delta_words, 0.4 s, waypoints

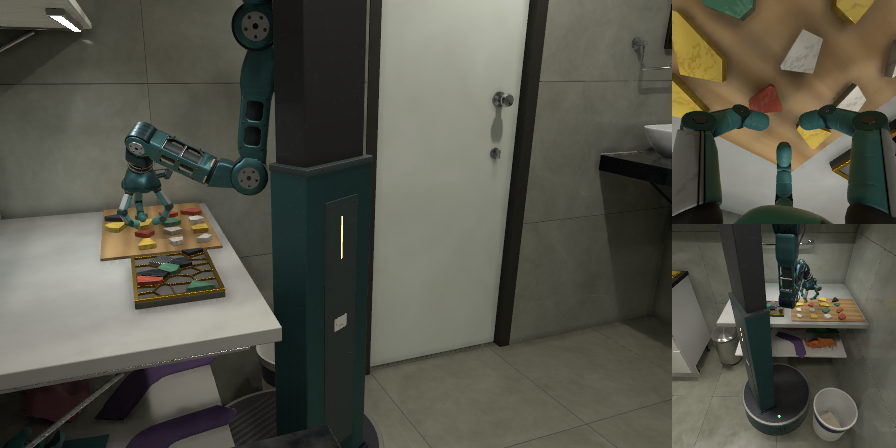R -492 420 1357, 0 100 -1, 50 -1 -87, 38, tips 0 -27 136, 24 14 136, -24 14 137. Base. Camera 470, 0 29 96, 100 -1 0

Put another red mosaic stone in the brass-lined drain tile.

R left 10 down 13 away 28 cw 7 open 1t500501500i500500500m500500500 B500500500
